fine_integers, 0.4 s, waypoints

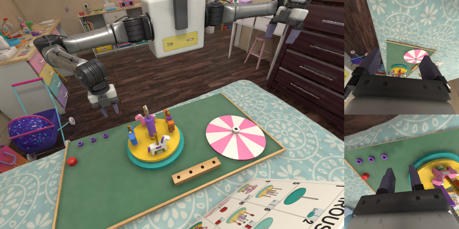R 377 -448 144, 0 0 -100, -1 100 0, 35. L 419 321 290, 1 -24 -97, 100 4 0, 94. Base. Camera 926 -345 542, -70 20 -68, 36 93 -9
37703,-44758,14381,155,-31369,-22,3486,41865,32098,29007,20445,21372,-2526,9400,0,0,0

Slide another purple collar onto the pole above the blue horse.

39527,-51607,5146,148,-31394,40,3486,41909,32104,29048,20447,21373,-2520,9400,2,-2,0
